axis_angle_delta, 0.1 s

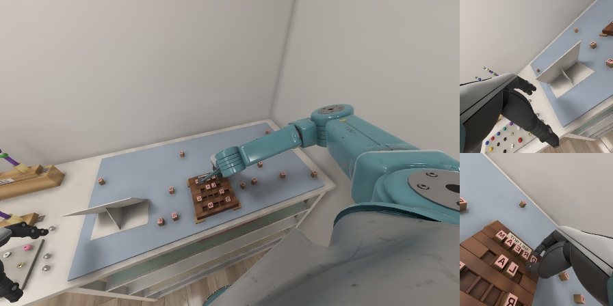R 463 -228 48, 2 -1 -100, 95 -30 3, 5, tips 16 33 124, 17 60 125, 7 45 63. L 427 256 160, 0 0 -100, -98 20 0, 96, tips 15 12 123, 21 -106 124, 4 -106 125. Base. Head -35 45. Camera 126 -47 552, 58 -41 -71, -57 -82 0

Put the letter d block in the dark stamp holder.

right position: 0.0 0.0 0.0; gripper: 0.0; thumb: 0.1 0.8 -0.3; index: 0.1 -0.7 -0.3; middle: 0.0 0.0 0.0
left position: 0.0 0.0 0.0
base: 0.0 0.0 0.0
head: 0.1 0.0
